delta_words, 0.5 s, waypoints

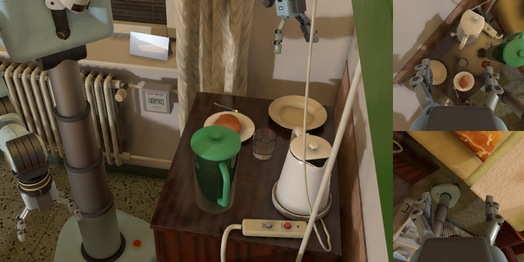R -345 833 669, 0 100 0, -83 0 -55, 104. L 279 645 1158, 19 93 -31, -86 0 -52, 104. Camera 1075, -1 64 77, 100 1 0

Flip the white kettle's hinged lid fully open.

R right 0 tipaway 0 L right 55 down 50 near 19 tipnear 8 ccw 1 tipright 6
